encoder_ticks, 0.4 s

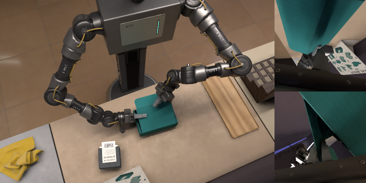R joints 31 43 -77 95 -8 28 -25, 424 -68 975, 15 98 -10, -49 -1 -87, 9. L joints 74 25 -102 128 -44 -44 84, 403 3 1043, 30 -56 -77, 95 14 27, 0. Torso joints 909. Base. Camera 793 -231 2251, -38 12 -92, 29 96 1
2405,2532,1175,3127,1960,2369,1761,9,2891,2331,888,3508,1552,1550,2999,0,909,0,0,2048

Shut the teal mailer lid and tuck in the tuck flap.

2417,2538,1200,3146,1923,2353,1882,1,2913,2258,885,3464,1523,1707,3076,0,910,0,0,2048
